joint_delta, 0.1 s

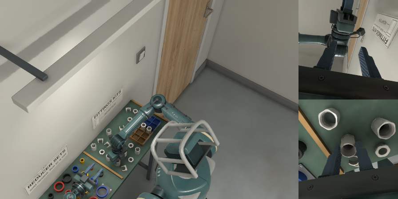R joints 88 18 -109 96 -94 71 -88, 423 -34 48, 0 0 -100, -22 -98 0, 29. L joints 20 35 -20 91 -54 74 -80, 445 118 171, -1 -100 0, 100 -1 0, 44. Torso joints 477. Base. Camera -111 683 1764, 29 -55 -78, -83 -55 8

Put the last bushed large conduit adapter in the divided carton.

R515505510511513513501495 L499500500501500500500500 B500500500
